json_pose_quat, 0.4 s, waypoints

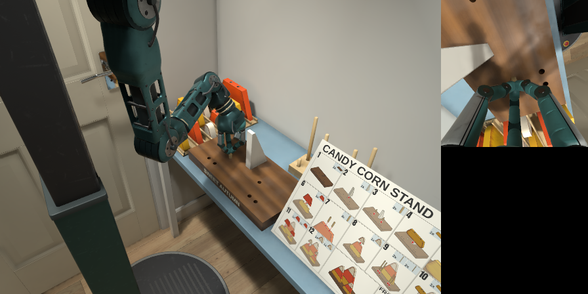R 362 93 78, 0 0 -100, -65 76 0, 0, tips 0 -6 152, 6 4 153, -6 4 153. Base. Camera -94 -629 780, 39 67 -63, 86 -51 -2
{"arm": {"position": [0.362, 0.093, 0.078], "rotation": [0.002, -0.349, 0.937, 0.000], "gripper": 0.000, "thumb": [0.000, -0.006, 0.152], "index": [0.006, 0.004, 0.153], "middle": [-0.006, 0.004, 0.153]}, "base": [0.000, 0.000, 0.000]}

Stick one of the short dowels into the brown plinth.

{"arm": {"position": [0.364, 0.092, 0.087], "rotation": [0.000, -0.349, 0.937, -0.001], "gripper": 0.008, "thumb": [0.000, 0.004, 0.146], "index": [-0.008, -0.005, 0.143], "middle": [0.008, -0.005, 0.142]}}
